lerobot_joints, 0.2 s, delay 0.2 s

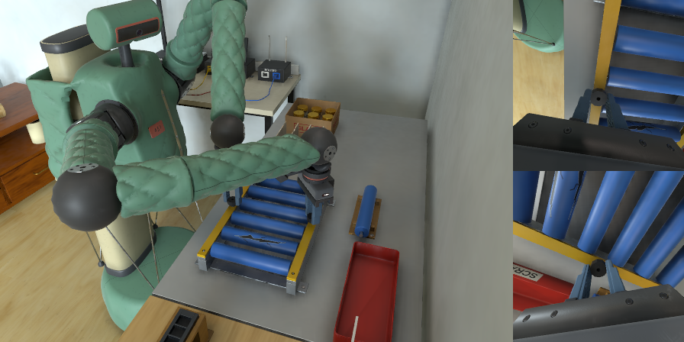R joints -63 129 67 108 -75 83 -164, 742 -275 83, -1 0 -100, -60 80 0, 27. L joints 147 -13 -127 108 -28 45 156, 516 -269 82, 0 0 -100, 99 -11 0, 27. Torso joints 448. Base. Camera 880 -1079 760, -28 78 -55, 95 32 -3
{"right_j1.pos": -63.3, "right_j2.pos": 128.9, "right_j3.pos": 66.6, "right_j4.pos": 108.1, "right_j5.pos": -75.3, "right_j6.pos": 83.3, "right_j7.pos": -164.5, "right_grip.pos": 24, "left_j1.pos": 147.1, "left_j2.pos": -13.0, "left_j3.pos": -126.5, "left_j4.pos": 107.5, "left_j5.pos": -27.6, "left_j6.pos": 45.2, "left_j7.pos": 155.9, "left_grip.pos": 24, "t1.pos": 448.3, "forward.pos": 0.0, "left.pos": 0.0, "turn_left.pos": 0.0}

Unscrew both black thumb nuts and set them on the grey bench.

{"right_j1.pos": -63.1, "right_j2.pos": 128.8, "right_j3.pos": 66.6, "right_j4.pos": 108.2, "right_j5.pos": -75.1, "right_j6.pos": 83.5, "right_j7.pos": -164.5, "right_grip.pos": 35, "left_j1.pos": 147.2, "left_j2.pos": -12.9, "left_j3.pos": -126.5, "left_j4.pos": 107.4, "left_j5.pos": -27.4, "left_j6.pos": 45.6, "left_j7.pos": 156.0, "left_grip.pos": 35, "t1.pos": 449.1, "forward.pos": 0.1, "left.pos": -0.1, "turn_left.pos": 0.0}
